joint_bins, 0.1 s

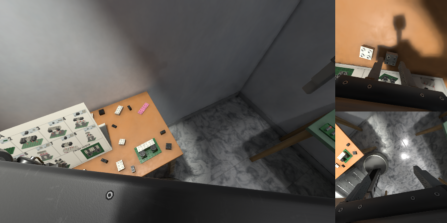R joints 159 47 -128 126 -81 44 147, 370 -350 521, 0 0 -100, 18 -98 0, 110. L joints 60 92 -127 123 -27 -29 133, 150 507 45, 0 0 -100, -50 86 0, 40. Torso joints 835. Camera 120 7 738, 55 6 -83, 10 -99 0

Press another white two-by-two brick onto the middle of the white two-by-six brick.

128 128 128 128 128 128 128 255 126 125 126 125 133 128 127 94 128
